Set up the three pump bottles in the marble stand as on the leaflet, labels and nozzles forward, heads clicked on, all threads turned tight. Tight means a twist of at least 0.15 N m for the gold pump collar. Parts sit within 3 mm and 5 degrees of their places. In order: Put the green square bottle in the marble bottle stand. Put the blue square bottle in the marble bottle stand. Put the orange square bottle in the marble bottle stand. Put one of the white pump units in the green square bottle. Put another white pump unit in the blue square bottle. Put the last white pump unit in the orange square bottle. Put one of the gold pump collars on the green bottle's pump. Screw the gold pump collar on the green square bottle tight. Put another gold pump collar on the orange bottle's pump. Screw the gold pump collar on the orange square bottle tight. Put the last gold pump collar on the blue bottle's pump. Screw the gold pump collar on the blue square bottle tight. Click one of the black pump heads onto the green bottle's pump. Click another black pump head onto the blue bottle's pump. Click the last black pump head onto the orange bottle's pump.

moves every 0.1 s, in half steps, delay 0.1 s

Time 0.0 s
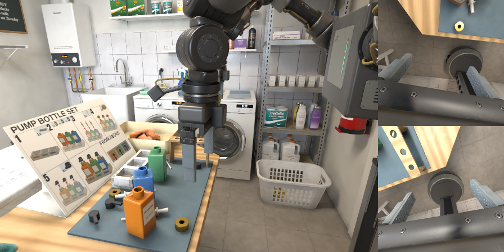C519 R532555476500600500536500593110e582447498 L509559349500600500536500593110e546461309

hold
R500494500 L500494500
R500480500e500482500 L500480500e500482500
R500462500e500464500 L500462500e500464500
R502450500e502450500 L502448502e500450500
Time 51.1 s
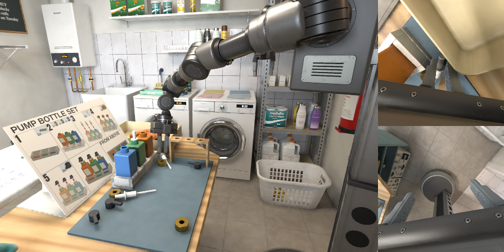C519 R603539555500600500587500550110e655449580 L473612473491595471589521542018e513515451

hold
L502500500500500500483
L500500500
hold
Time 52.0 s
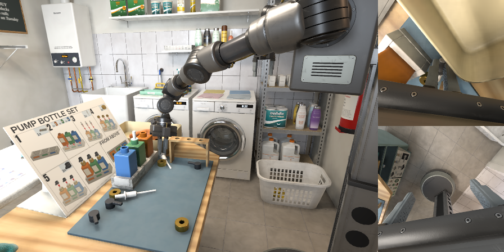C519 R603539555500600500587500550110e654449580 L473613472491595471589521542011e514517451

L500450500
L498416500
L500398498
L500384498
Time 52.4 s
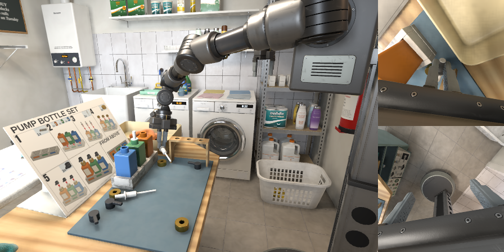C519 R603539555500600500587500550110e655449580 L472602472491595471588521542011e508508448

L502382498e471402476
L502380498e480394483
L500380498e492392487
L499382496502500500500e495392479
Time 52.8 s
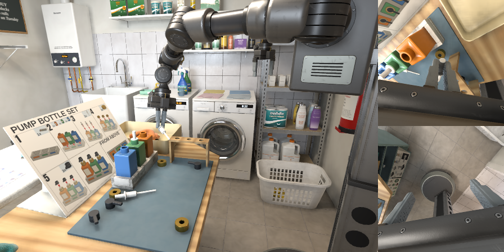C519 R603538555501600500587500550110e655449580 L472579472491595471589521541011e501488443

L495386489508500501500e487398460
L484400471522504505500e462404400
L472416452537508511500e442416338
L464446436552510515500e433452289
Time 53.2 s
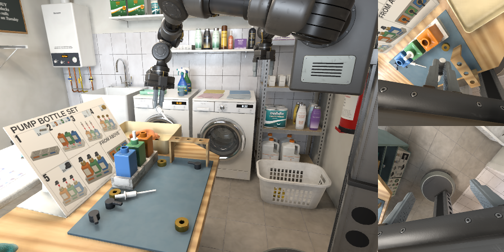C519 R603539555500600500587500550110e655449580 L471558469487597480589520542011e497468433

L460470428562510517500e443494262
L458488425566510519500
L460492428568508520500
L461494430566508519500
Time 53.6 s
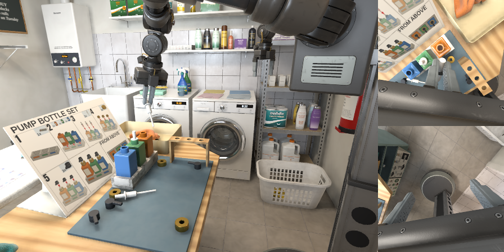C519 R603538554501600500586500550110e655449580 L463552456476594522590513542011e486464390

L462492428566506519500
L460490424568506522500
L459490419568504522500
L459488418568504522500
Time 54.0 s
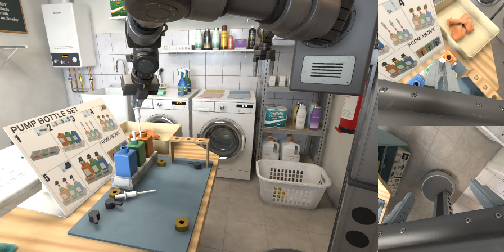C519 R603539555500600500587500550110e655449580 L455550442467572561590506542011e492480346

L459490419564502521500
L465500432552500519500
L476512452536500515500
L487516474519500509500
